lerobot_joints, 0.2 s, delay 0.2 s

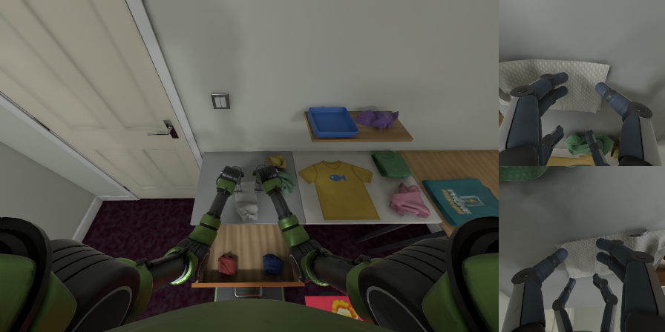R joints -20 7 91 -8 -59 -156, 556 -48 860, -1 13 -99, -100 1 1, 42, tips 0 -30 146, 12 29 147, -12 29 146. L joints -19 8 87 -10 -56 -156, 561 58 840, -1 -10 -99, 100 1 -1, 41, tips 0 29 145, 12 -28 147, -12 -28 146. Torso joints 698. Base. Head 0 55. Camera 106 0 1693, 57 0 -82, 0 -100 0
{"right_j1.pos": -19.5, "right_j2.pos": 7.4, "right_j3.pos": 90.7, "right_j4.pos": -8.1, "right_j5.pos": -58.5, "right_j6.pos": -155.6, "right_grip.pos": 33, "right_thumb_x.pos": 0.0, "right_thumb_y.pos": -30.3, "right_thumb_z.pos": 145.8, "right_index_x.pos": 11.5, "right_index_y.pos": 28.8, "right_index_z.pos": 146.6, "right_middle_x.pos": -11.5, "right_middle_y.pos": 29.0, "right_middle_z.pos": 146.4, "left_j1.pos": -19.0, "left_j2.pos": 8.0, "left_j3.pos": 86.6, "left_j4.pos": -9.7, "left_j5.pos": -56.1, "left_j6.pos": -155.8, "left_grip.pos": 32, "left_thumb_x.pos": 0.0, "left_thumb_y.pos": 29.3, "left_thumb_z.pos": 145.2, "left_index_x.pos": 11.5, "left_index_y.pos": -28.4, "left_index_z.pos": 146.7, "left_middle_x.pos": -11.5, "left_middle_y.pos": -28.5, "left_middle_z.pos": 146.4, "t1.pos": 697.6, "forward.pos": 0.0, "left.pos": 0.0, "turn_left.pos": 0.0, "pan.pos": -0.1, "tilt.pos": 55.0}

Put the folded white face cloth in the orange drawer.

{"right_j1.pos": -22.6, "right_j2.pos": 12.0, "right_j3.pos": 81.9, "right_j4.pos": -10.0, "right_j5.pos": -56.3, "right_j6.pos": -152.7, "right_grip.pos": 34, "right_thumb_x.pos": 0.0, "right_thumb_y.pos": -29.8, "right_thumb_z.pos": 145.9, "right_index_x.pos": 11.5, "right_index_y.pos": 28.2, "right_index_z.pos": 147.2, "right_middle_x.pos": -11.5, "right_middle_y.pos": 28.6, "right_middle_z.pos": 146.4, "left_j1.pos": -17.2, "left_j2.pos": 9.0, "left_j3.pos": 85.2, "left_j4.pos": -6.8, "left_j5.pos": -56.1, "left_j6.pos": -157.7, "left_grip.pos": 33, "left_thumb_x.pos": 0.0, "left_thumb_y.pos": 29.7, "left_thumb_z.pos": 145.3, "left_index_x.pos": 11.5, "left_index_y.pos": -29.0, "left_index_z.pos": 146.2, "left_middle_x.pos": -11.5, "left_middle_y.pos": -28.9, "left_middle_z.pos": 146.5, "t1.pos": 697.7, "forward.pos": 0.1, "left.pos": 0.0, "turn_left.pos": 0.0, "pan.pos": -0.1, "tilt.pos": 55.0}
